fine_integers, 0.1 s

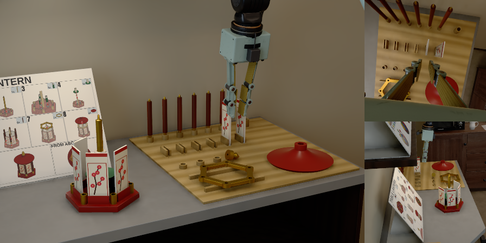R 915 -50 141, 16 0 -99, 0 -100 0, 26. Camera -580 852 675, 86 -41 -31, -44 -90 0
91480,-5042,14115,-31297,5,-2471,2602

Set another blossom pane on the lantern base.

91882,-5047,14013,-31313,-14,-2507,2600
